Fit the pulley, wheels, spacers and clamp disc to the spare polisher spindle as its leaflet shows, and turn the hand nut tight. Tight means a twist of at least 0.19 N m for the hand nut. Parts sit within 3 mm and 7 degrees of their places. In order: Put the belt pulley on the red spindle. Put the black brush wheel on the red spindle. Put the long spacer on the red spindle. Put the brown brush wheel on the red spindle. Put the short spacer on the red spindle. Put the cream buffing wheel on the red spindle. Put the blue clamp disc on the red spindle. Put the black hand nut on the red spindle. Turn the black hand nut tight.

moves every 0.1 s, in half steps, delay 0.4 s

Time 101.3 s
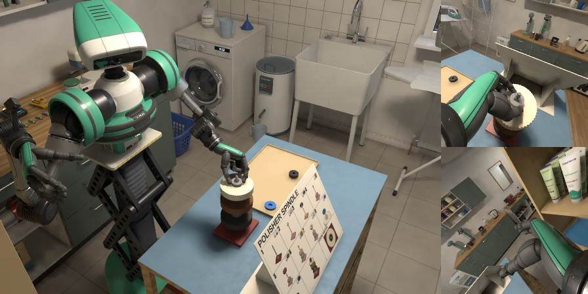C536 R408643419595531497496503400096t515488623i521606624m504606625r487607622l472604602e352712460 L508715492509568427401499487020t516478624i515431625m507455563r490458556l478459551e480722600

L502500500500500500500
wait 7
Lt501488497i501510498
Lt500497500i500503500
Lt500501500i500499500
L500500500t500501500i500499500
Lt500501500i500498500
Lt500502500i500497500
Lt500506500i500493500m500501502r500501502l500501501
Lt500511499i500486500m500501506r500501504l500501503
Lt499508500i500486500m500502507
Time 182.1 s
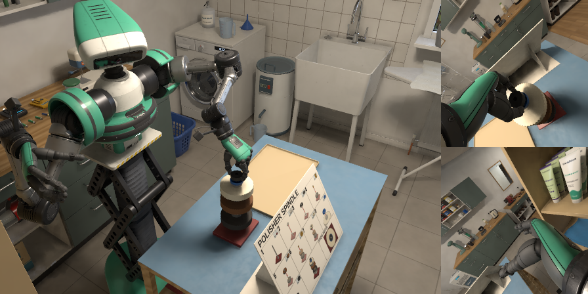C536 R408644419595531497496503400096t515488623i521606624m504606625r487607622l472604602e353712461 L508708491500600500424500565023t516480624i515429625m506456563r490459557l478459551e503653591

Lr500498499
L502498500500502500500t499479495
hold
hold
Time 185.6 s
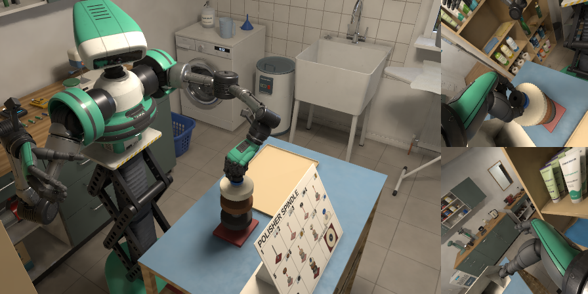C536 R408644419595531497496503400096t515488623i521606624m504606625r487607622l472604602e353712461 L508709491500600499585501553022t517479624i515429625m506455563r490457556l478458551e500667577

L502500500500498500500t497486497i502516496
L502498500500492500500t499496499i501505499
L502496500502476500500t500501500i500499500
L502498500502438500500t500501500i500499500
L502498500502402500500t501502500i500499500e528490597
L500500504500388500500t501502500i500499500
L498498504498390500500t500505500i500495500m500501502r500501502l500501501
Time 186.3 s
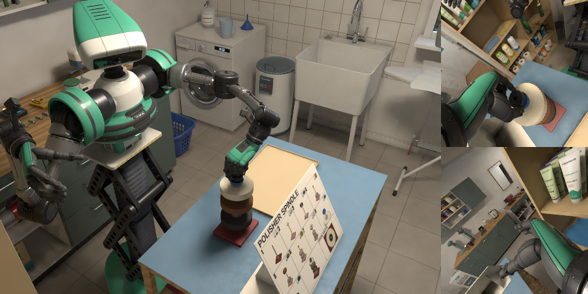C536 R408644419595531497496503400096t515488623i521606624m504606625r487607622l472604602e353712461 L508708491500600500581500558024t516480624i515427625m506455563r490457556l478458551e501667579

L496498502498394500500t499504500i500495500m500501506r500502504l501502503e505454554
L496500498498398500500i500496500m500502507r500504505l501503504
L498500498500398500500i500499500m500501507r500501506l501501505
L498504498500396500500m500500505r500500504
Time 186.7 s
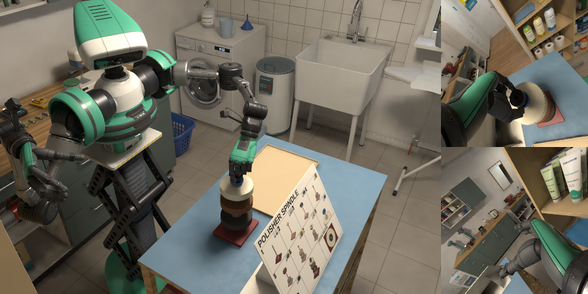C536 R408643419595531497496503400096t515488623i521606624m504606625r487607622l472604602e353712460 L509708491500600501525499597028t516483624i515424625m506456563r490457556l478458551e506664596

L500500500500392500500t499500500r500499503l500501503
L500500500500386500500m500499502r500500502l500500502
L500498500500378498500r500500502l500500502
L498500498502374498500
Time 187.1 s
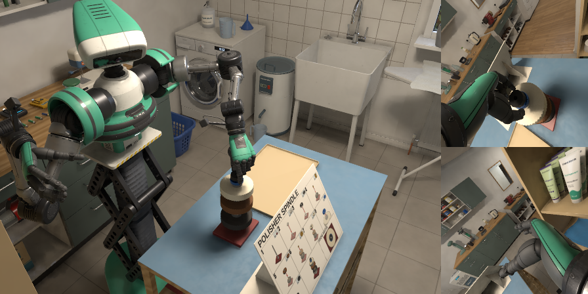C536 R408644419595531497496503400096t515488623i521606624m504606625r487607622l472604602e353712461 L508708491499600500465499594032t516485624i515421625m506457571r490460562l479461556e505657600

L498500498502374498500r500501501e458492389
L498502500504374500500
L498498500504380500500
L496500502504418500500
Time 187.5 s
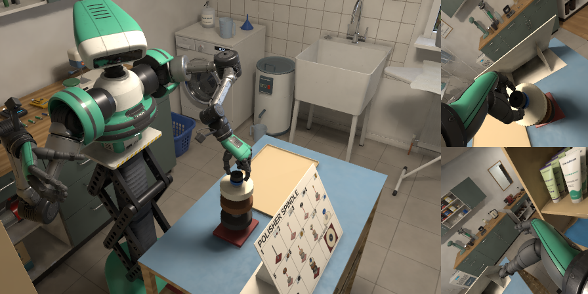C536 R408643419595531497496503400096t515488623i521606624m504606625r487607622l472604602e353712461 L508708491499600499405500531032t515486624i515421625m506456574r490459565l479461559e501652584

L496500502502462500500
hold
hold
hold
